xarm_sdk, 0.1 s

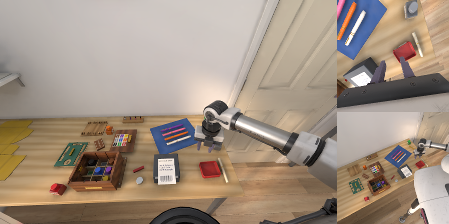R 623 -33 139, 0 0 -100, 6 -100 0, 39. Base. Camera 251 25 655, 72 22 -65, 30 -96 0
arm.set_servo_cartesian([622.8, -33.2, 139.3, 179.9, 0.0, 3.4])
arm.set_gripper_position(302)
base.move(0.0, 0.0, 0.0)

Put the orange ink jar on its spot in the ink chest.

arm.set_servo_cartesian([626.1, 18.3, 139.3, 179.9, 0.0, 12.5])
arm.set_gripper_position(340)
base.move(-0.1, 0.1, 0.0)
